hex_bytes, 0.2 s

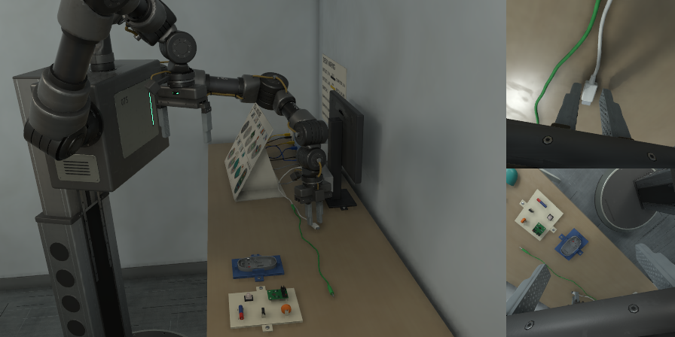R -177 343 1117, 0 100 0, -89 0 46, 110. L 165 732 1388, 5 99 -10, 92 0 39, 25. Base. Camera 755, -2 37 93, 100 4 0

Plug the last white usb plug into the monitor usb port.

8008008008008008000008017FA858800800800C65800800800
